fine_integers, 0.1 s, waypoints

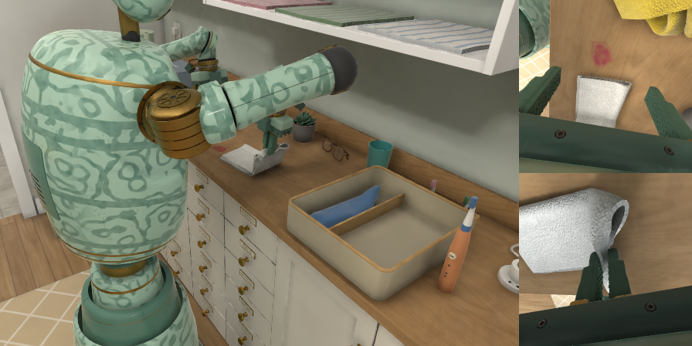R 452 -20 81, -1 12 -99, 14 -98 -12, 8. L 422 241 131, 0 -25 -97, 100 8 -2, 100. Base. Camera -200 -855 600, 52 70 -49, 81 -58 3
45175,-2012,8083,-30093,-2099,67,837,42184,24110,13135,20076,21737,-2736,9990,0,0,0

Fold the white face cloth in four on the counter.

44809,73,9273,-29840,-2160,143,622,42135,24077,13064,20071,21733,-2741,9990,0,34,-1
